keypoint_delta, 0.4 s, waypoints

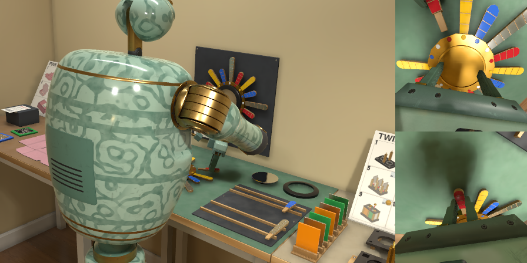R 84 637 1502, -26 96 2, -5 0 -100, 19. L -51 639 1509, 0 100 1, -57 1 -82, 80. Base. Camera 667, 1 31 95, 100 -5 0

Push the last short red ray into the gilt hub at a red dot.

R497511499499500482501500518 L500500500495501494505501505
